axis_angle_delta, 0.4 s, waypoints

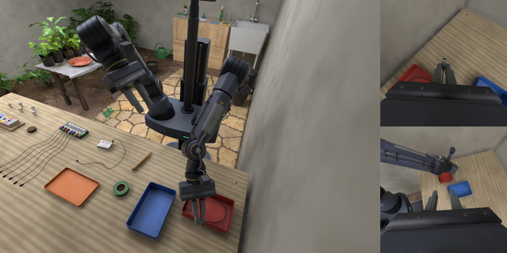R 503 7 1193, 15 62 -77, 97 -24 0, 30. L 655 249 914, 62 33 -71, 48 -88 0, 10. Camera 894 246 1515, -73 -17 -67, -29 96 7

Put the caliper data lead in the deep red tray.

right position: 0.0 0.0 0.0
left position: -7.6 0.0 -4.8; rotation: -0.44 0.89 -0.13 21.0; gripper: 0.0
